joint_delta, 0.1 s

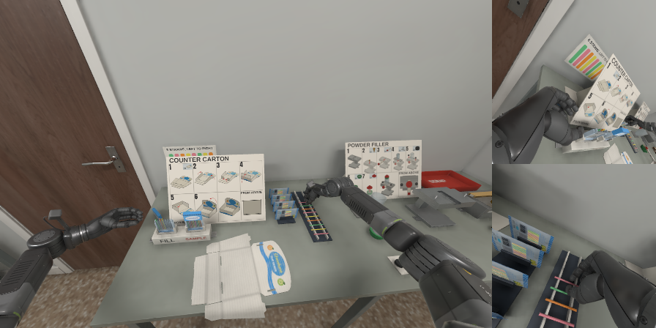R joints 48 48 -45 63 62 -46 18, 611 -418 845, 5 20 -98, 98 -17 2, 2, tips 15 35 125, 16 59 126, 6 44 74, -10 40 66, -21 39 60. L joints 39 39 -18 47 120 -70 -2, 566 316 931, -7 -98 -18, -99 5 14, 30, tips 15 -24 125, 21 -69 126, 4 -69 125, -12 -70 122, -27 -72 109. Torso joints 326. Base. Camera 91 -16 1439, 83 -15 -54, -18 -98 0

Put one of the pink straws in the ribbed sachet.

R499498500497500502499501t500499500i500501500m499500500r500500500l500500500 L500500500500500500500499t500500500i500501500m500500500r500500500l500501500 B500500500
